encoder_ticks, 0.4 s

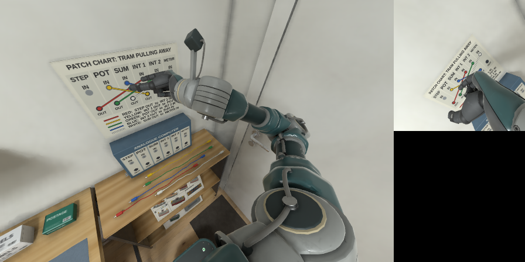R joints 52 61 -28 142 -142 69 -36, 488 -91 568, 58 80 -11, 79 -59 -13, 38, tips 15 8 125, 15 79 125, 6 44 75, -9 41 66, -21 39 60. Torso joints 859. Base. Camera 105 -29 734, 59 -38 -71, -54 -84 0
2641,2737,1728,3662,430,2829,1636,38,15,8,125,15,79,125,6,44,75,-9,41,66,-21,39,60,859,0,0,2048

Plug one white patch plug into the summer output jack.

2636,2743,1731,3660,431,2821,1635,17,15,23,125,15,67,125,6,44,75,-9,41,66,-21,39,59,859,0,0,2048
